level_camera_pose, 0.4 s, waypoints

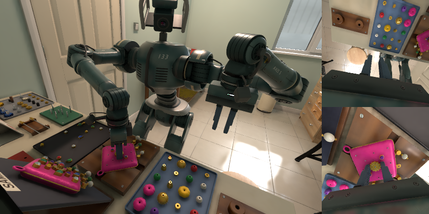R -119 409 418, -1 100 0, -28 0 96, 30. L 188 240 364, -1 100 1, -89 -1 46, 20. Base. Camera 451, 3 46 89, 100 -7 0
R470602354499600500472500596030 L547560341499600501411499546020 B500500500

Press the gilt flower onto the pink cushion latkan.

R470605354499600500472500596000
